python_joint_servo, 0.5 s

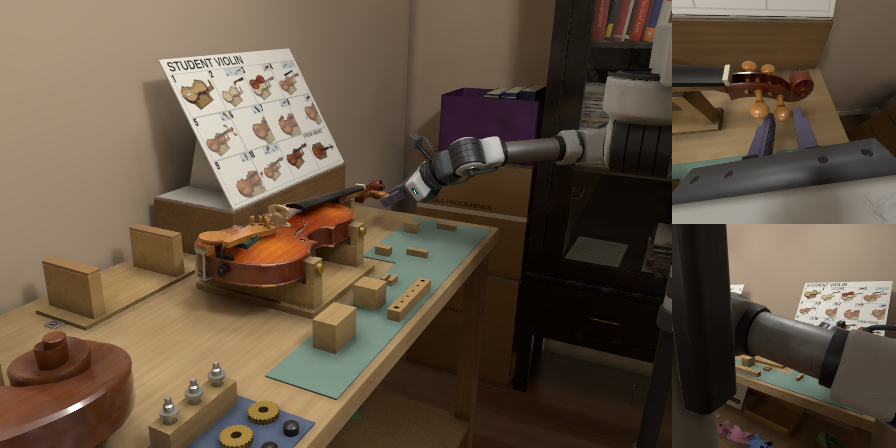R joints 99 81 -101 130 -155 56 -130, 718 -254 60, 79 -26 -55, -14 -96 25, 26. Torso joints 627. Base. Camera 362 1058 464, 33 -89 -33, -94 -35 0
arm.servo_j([1.731, 1.408, -1.766, 2.263, -2.701, 0.978, -2.270])
arm.gripper.move(0.026)
torso.move(0.627)
base.move(0.000, 0.000, 0.000)

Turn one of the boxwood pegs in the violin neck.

arm.servo_j([1.733, 1.407, -1.764, 2.261, -2.693, 0.972, -2.270])
arm.gripper.move(0.018)
